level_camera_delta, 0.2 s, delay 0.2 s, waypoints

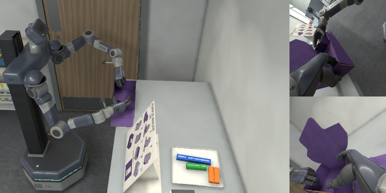R -112 1117 1467, 8 14 99, 99 -9 -7, 86, tips 21 -3 125, 24 97 126, 9 98 125, -9 40 65, -22 39 59. L -129 1154 1685, 28 96 8, 0 -9 100, 10, tips 14 -35 123, 23 -61 124, 6 -60 124, -10 -43 57, -22 -42 51. Base. Camera 2001, 2 60 80, 100 -4 0

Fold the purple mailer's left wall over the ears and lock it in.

R500505500500500501499t494500499i500499500m497499500l500500499 L501500498500500500491t504474489i498511495m499512493r499500501l500499499 B500500500
